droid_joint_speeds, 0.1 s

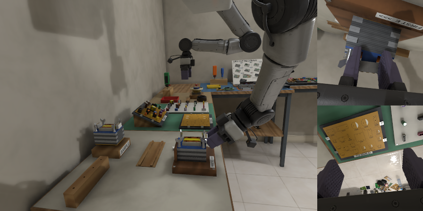R joints -42 9 1 139 7 -97 6, 143 -260 253, 0 0 -100, 1 -100 0, 94. L joints -44 33 -53 86 -97 -57 138, -22 231 90, 79 2 -62, -10 99 -10, 29. Torso joints 656. Base. Camera -59 857 379, 32 -92 -25, -95 -31 -7

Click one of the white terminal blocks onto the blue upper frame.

[0.00, 0.00, 0.00, 0.00, 0.00, 0.00, 0.00, 0.00, -0.03, 0.00, 0.04, 0.12, 0.18, 0.12, -0.20, 1.00, 0.000, 0.000, 0.000, 0.00]
